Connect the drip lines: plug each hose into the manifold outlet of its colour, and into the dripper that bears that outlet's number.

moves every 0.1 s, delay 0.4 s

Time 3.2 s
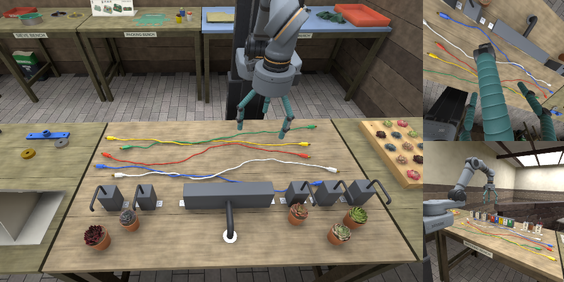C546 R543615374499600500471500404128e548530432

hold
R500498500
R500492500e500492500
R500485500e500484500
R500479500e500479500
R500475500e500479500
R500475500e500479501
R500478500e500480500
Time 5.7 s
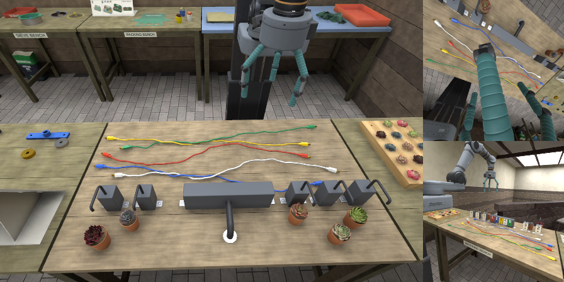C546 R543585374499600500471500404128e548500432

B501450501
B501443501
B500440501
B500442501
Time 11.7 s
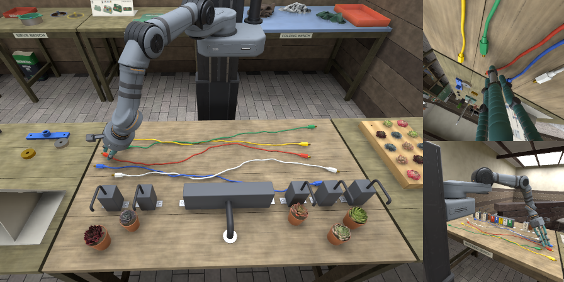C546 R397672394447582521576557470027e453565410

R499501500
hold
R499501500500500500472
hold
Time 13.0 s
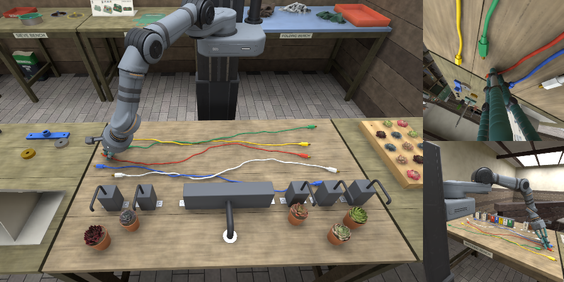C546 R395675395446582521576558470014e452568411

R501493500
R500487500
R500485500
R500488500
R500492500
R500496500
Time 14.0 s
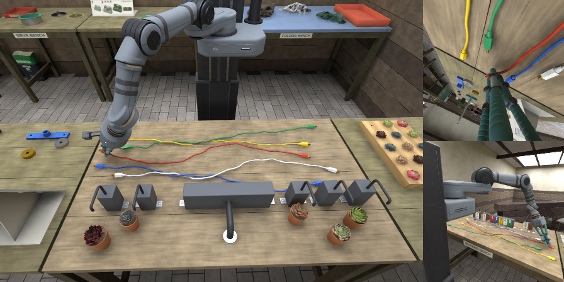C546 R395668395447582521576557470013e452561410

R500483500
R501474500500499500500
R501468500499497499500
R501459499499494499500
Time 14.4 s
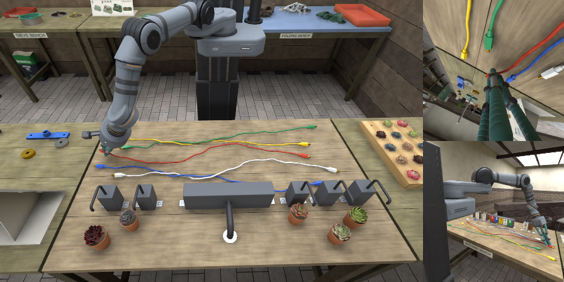C546 R395667395447582521576557470013e452560411

R501452499498490499500
R502447499497486498500
R503445499497483497500
R508446498497482496500
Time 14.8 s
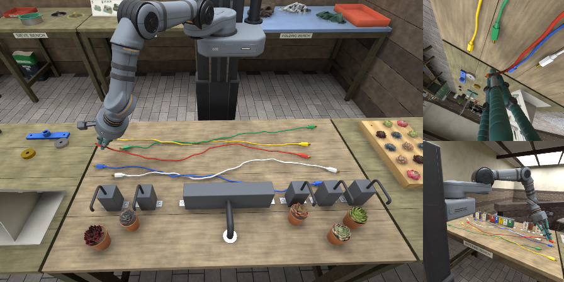C546 R395653394446583517578556473013e453545413

R516449496496482496500
R528456494496482496500
R539465493496482495500
R548478492497481495500
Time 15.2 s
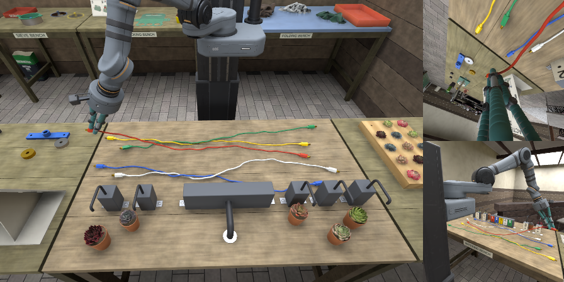C546 R397630393447585499585552491013e455520425

R554491491497481495500
R556502491497482495500
R557509491498482495500
R557512492499482495500
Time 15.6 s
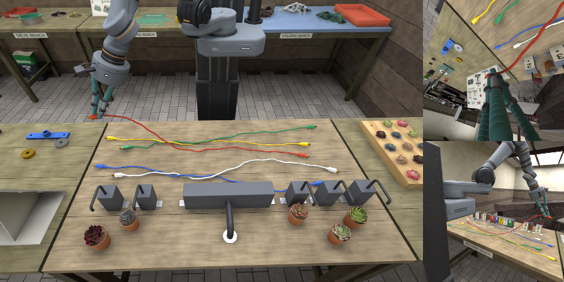C546 R413614391456587480587547512013e465504439

R557513493499482496500
R558512493499482497500
R557511492500483497500
R557511491500483498500
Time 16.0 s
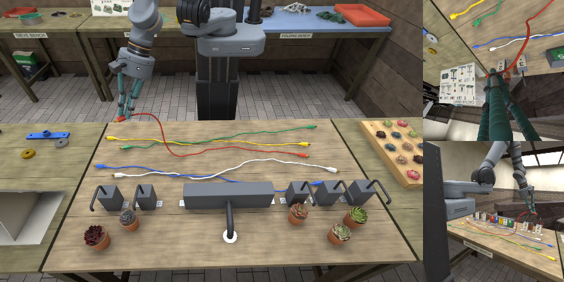C546 R438615388468589467584543533013e472500443

R557511491500484500500e520509498
R556510492500485502500e525509496
R556509492500485502500
R555509492499485503500
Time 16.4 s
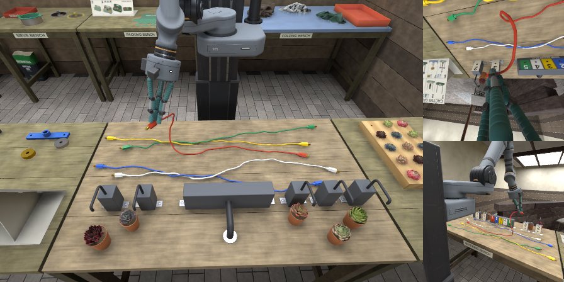C546 R462620386479589460574541554013e478502445

R555510492499486504500
R555509492499487505500
R555509492499486505500
R555509492498486505500
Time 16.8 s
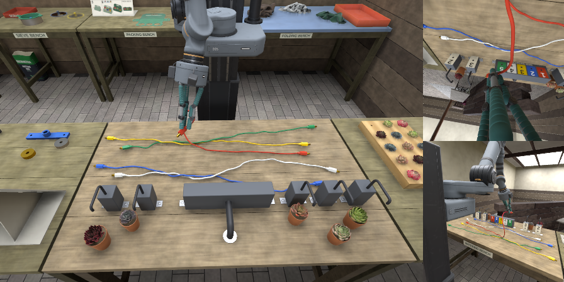C546 R487624384485588455558545568013e490506442

R555510492497487505500
R554512492497487505500
R553516490497487505500
R550522489497486505500
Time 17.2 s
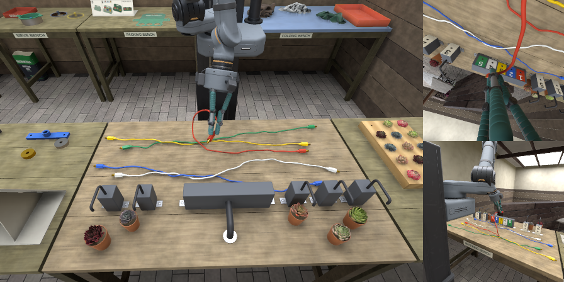C546 R511628382488586450539550577013e507510438

R545529488497486504500
R533538487497486503500
R521545486497486502500
R510546486498488501500
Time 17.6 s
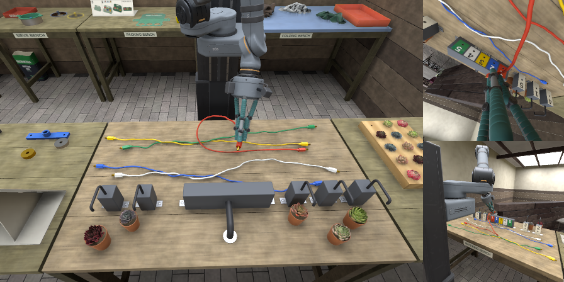C546 R534636379491583445519556581013e526519434

R502543486499492500500
R498535486499495499500
R498527487
R498516489
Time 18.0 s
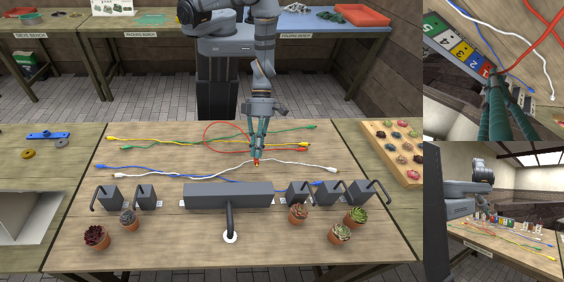C546 R545654373499580440501560580013e534538429

R498507491e493508496
R498502494e494504499
R499500497e496501500
hold
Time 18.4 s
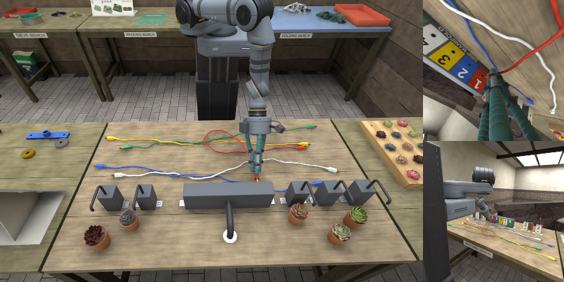C546 R545666368502580440497560580013e533550424

hold
hold
R500500497501501500500
R500499494
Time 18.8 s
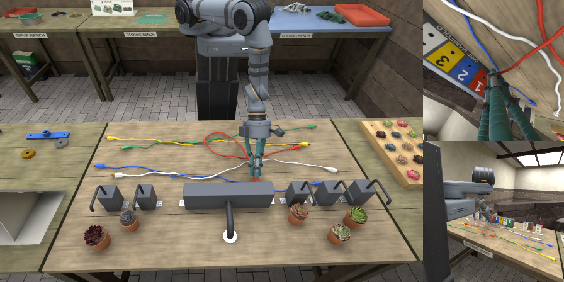C546 R545667366502580440498560580013e531551424

R501499492
R500500492
R500500493
R500500494
R500500495
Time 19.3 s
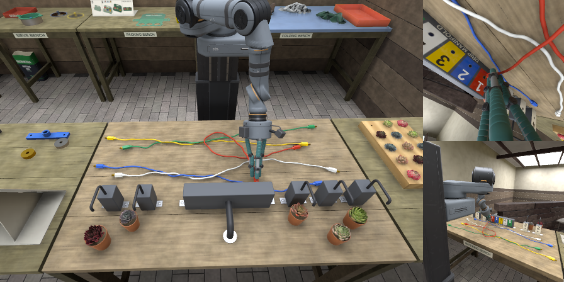C546 R545667365501580441498559580013e531551422

R500499495
R499499495
hold
hold
